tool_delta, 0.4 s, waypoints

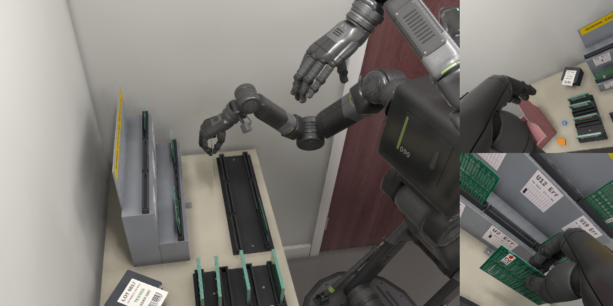R -56 961 1080, -4 100 5, -99 -4 -14, 0, tips 15 41 124, 23 53 125, 7 52 125, -10 42 56, -22 41 51. L 188 508 777, 0 100 0, 91 0 42, 96, tips 15 12 123, 21 -106 124, 4 -106 125, -13 -107 122, -28 -104 102. Base. Camera 1960, 0 67 74, 100 0 0

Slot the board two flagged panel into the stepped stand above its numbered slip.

R549595484497497500501t502515494i498493497m499491495r500500501l500500500 L500499500500500500500 B500500500
